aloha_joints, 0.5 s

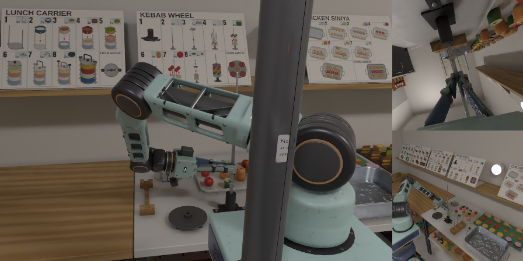R joints -54 76 -34 83 -29 79 140, 488 5 160, -2 -99 -17, 100 -2 0, 8. Torso joints 423. Base. Camera -404 289 603, 93 -18 -32, -19 -98 1
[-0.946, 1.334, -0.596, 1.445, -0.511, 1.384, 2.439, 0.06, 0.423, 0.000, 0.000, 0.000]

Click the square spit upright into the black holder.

[-0.928, 1.404, -0.580, 1.388, -0.493, 1.380, 2.459, 0.00, 0.423, 0.000, 0.000, 0.000]
